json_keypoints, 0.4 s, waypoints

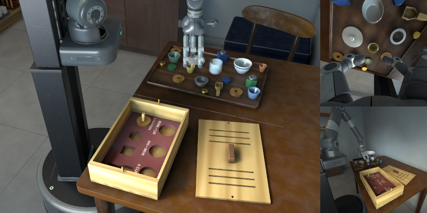R 469 135 113, 0 1 -100, -1 -100 -1, 44, tips 0 -35 158, 30 124 157, 0 33 160, -30 125 157. Base. Camera 357 -1231 936, -1 77 -64, 100 2 1
{"arm": {"points": [469.2, 134.0, 233.3, 469.8, 166.9, 113.5, 468.8, 102.7, 113.1], "thumb": [0.0, -34.7, 157.9], "index": [30.3, 124.2, 157.3], "middle": [0.0, 32.8, 160.0], "ring": [-30.3, 124.8, 156.8]}, "base": [0.0, 0.0, 0.000]}

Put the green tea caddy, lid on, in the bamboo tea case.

{"arm": {"points": [399.4, 156.1, 207.2, 420.2, 180.1, 87.1, 377.5, 131.6, 87.4], "thumb": [0.0, -35.1, 158.0], "index": [30.3, 125.0, 157.4], "middle": [0.0, 33.6, 160.5], "ring": [-30.3, 124.5, 157.1]}, "base": [0.2, 0.0, 0.000]}
